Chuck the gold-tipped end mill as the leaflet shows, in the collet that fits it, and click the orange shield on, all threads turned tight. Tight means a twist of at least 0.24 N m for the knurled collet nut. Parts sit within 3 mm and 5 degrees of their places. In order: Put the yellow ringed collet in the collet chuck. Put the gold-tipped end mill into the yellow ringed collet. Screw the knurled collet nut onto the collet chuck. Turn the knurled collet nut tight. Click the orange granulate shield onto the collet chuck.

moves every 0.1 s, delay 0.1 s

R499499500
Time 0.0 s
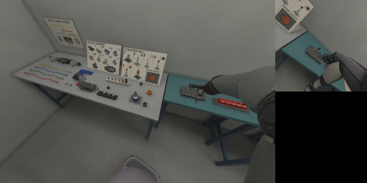C549 R585601333500600500553500585081t513490603i518589604m503590605r489590602e543518257

B500503505
B501511517
B501521534
B501531551
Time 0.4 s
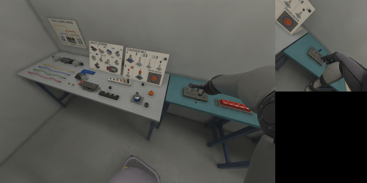C549 R585601333500600500553500585081t513490603i518589604m503590605r489590602e541518258

B500538563
B500543570
B500543571
B500541567
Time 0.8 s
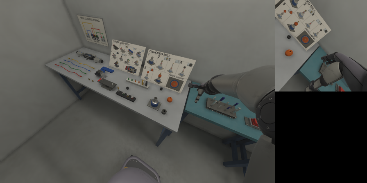C549 R585601333500600500553500585081t513490603i518589604m503590605r489590602e543518257

B500535558
B500527545
B501517529
B501508514
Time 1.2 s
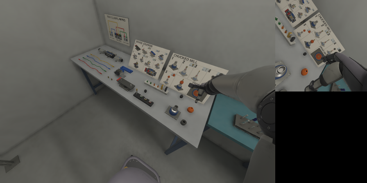C549 R585601332500600500553500585081t513490603i518589604m503590605r489590602e544518256

B503507513
B507514526
B511525544
B515534558
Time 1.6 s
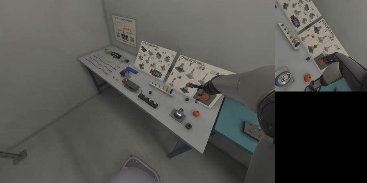C548 R585601333500600501553500585081t513490603i518589604m503590605r489590602e542518259

B517539567
B517541571
B516540570
B515536564
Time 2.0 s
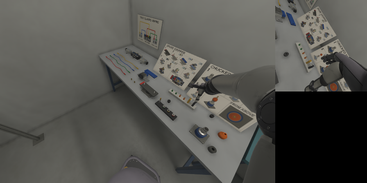C549 R585601333500600500553500585081t513490603i518589604m503590605r489590602e543518256

B513529553
B509520537
R501499497 B505511519
hold
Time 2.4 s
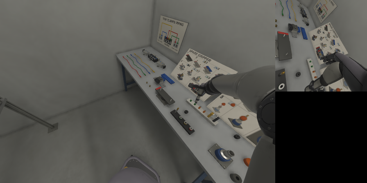C549 R585601332500600499553500585081t513490603i518589604m503590605r489590602e543518256

hold
hold
hold
hold
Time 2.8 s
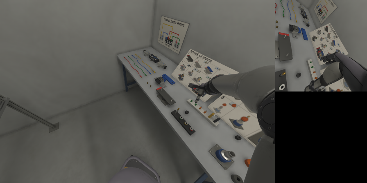C549 R585601333500600500553500585081t513490603i518589604m503590605r489590602e543518257

hold
hold
hold
hold
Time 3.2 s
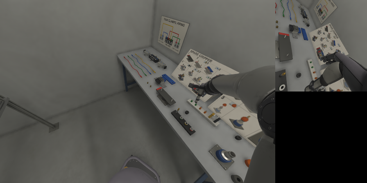C549 R585601333500600500553500585081t513490603i518589604m503590605r489590602e543518257

Ri501500500r500489501
Rm501500500r500467495
Ri502500500m502500500r501449473
Rr502457459
Rr502479460
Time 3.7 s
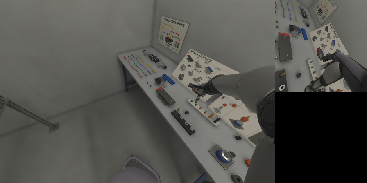C549 R585601333500600500553500585081t513490603i519589604m505590605r490545587e543518257

hold
hold
hold
hold
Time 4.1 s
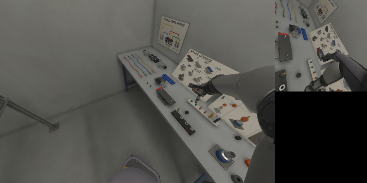C549 R585601333500600500553500585081t513489603i520589604m505590605r492534556e543518257

Re496501502
Rt500502501i500497501m500498500
R499505495500502500500t500510501i500487501m500490500
R498513489500505500500t500512501i500486501m500488500
